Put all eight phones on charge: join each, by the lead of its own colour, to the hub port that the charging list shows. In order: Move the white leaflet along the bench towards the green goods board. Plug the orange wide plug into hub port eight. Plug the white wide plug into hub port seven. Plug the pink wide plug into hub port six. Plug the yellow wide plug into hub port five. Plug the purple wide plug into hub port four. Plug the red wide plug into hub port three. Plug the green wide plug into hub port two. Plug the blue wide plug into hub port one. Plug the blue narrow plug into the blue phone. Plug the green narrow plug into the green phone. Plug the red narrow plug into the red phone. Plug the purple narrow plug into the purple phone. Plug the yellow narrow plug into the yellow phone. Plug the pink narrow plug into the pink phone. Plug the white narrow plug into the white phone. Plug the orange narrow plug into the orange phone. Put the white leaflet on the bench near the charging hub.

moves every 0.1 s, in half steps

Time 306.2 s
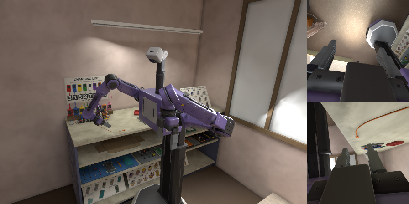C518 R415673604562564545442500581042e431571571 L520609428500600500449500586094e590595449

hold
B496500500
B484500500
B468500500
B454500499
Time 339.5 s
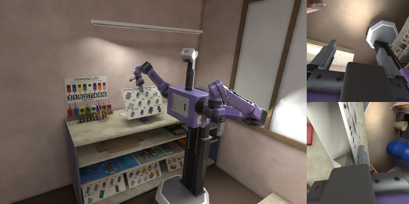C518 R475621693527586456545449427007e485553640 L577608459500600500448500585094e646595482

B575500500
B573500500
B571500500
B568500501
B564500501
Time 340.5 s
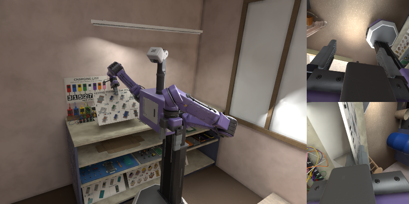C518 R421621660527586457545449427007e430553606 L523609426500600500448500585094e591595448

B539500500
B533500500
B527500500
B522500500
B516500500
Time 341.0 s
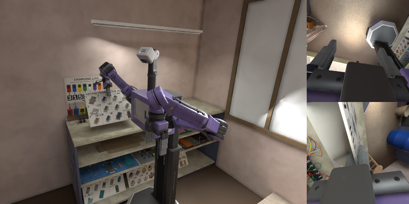C518 R406621650527586457545449427007e416553597 L508609417501600500447500585094e577595440

B510500500
hold
hold
hold
R509508508
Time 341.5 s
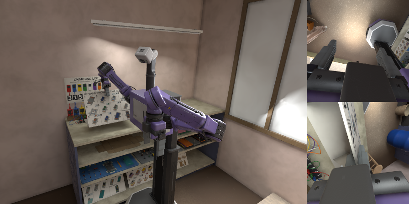C518 R404621649527586456545449427007e414553596 L506608416500600500447500585094e575595438

R514520515
R517536520500502500500
R519546521
R515552516
R509552508e476528511
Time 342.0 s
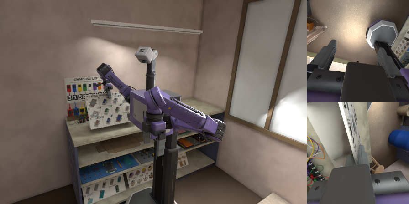C518 R407629653526586457545449426007e410556599 L506608416500600500447500585094e575595438

R503546500
R499536498499500498500
R499528498
R502522499
R503514500
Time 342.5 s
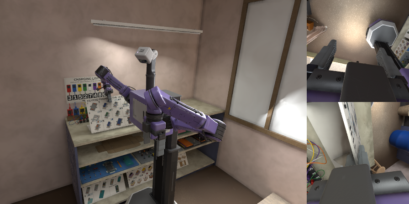C518 R407638653527586456545449427007e407560600 L506608416500600500447500585094e575595438

R502508499
hold
hold
R500500500
hold
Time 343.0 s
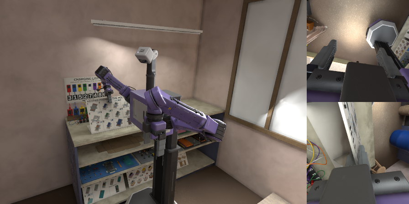C518 R407639653526586456545449426007e407560600 L506609416500600500448500585094e575595438

hold
R500502500500500500540
R500502500500500500540
R500502500500500500535
hold
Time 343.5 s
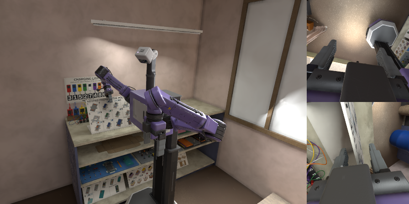C518 R407639653526586456545449426050e407560600 L506609416500600500447500585094e575595438

R502496503
R504486509
R507470520
R513450533
R517436545e517482530
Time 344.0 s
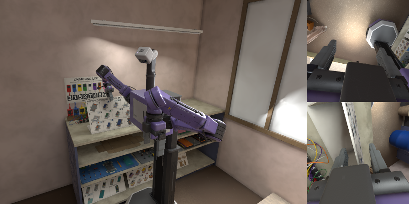C518 R409633657526586456545449426050e408559602 L506609416500600500447500585094e575595438

R519428551e519482536
R517436545
R513452533
R507472520
R504486509
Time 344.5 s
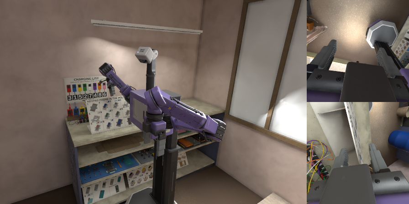C518 R412622665526586456545449426050e412555608 L506608416500600500447500585094e575595438

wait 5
R499500498
R497500500
hold
hold
hold
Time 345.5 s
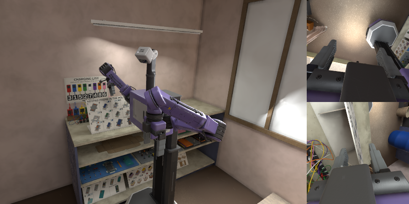C518 R411622665526586456545449427050e412555609 L506609416500600500447500585094e575595438

R500484500500500500540
R502466499500500500540
R504438492500500500530
R511420482e533466480
R524414462e537462459
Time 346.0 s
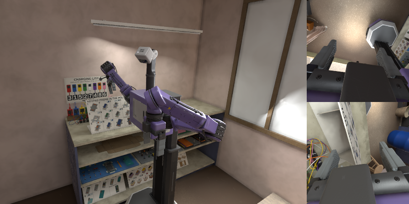C518 R412613664526586456545449427094e416551607 L506608416500600500447500585094e575595438

R535422443e537464439
R544434429e540466427
R543444427e541472429
R535458441
R525472461
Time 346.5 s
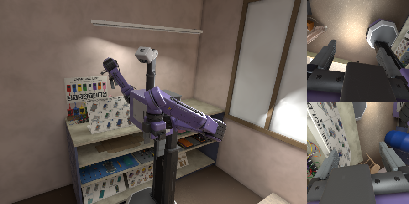C518 R420599650526586457545450426094e425544593 L506609415500600500447500585094e575595438

R514486479
hold
hold
hold
hold
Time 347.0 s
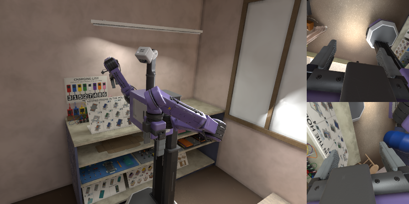C518 R422597648526586456545449426094e427543590 L506608416500600500447500585094e575595438

hold
hold
hold
hold
hold
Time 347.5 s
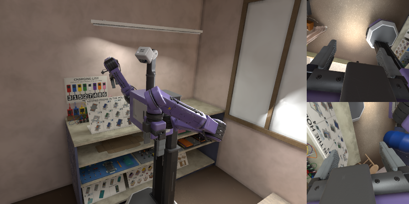C518 R422597648526586456545449427094e427543590 L506608416500600500447500585094e575595438

hold
hold
hold
hold
hold
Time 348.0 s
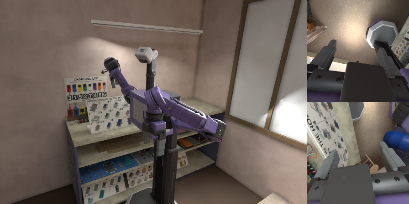C518 R422597648526586456545449427094e427543590 L506608416500600500447500585094e575595438

done
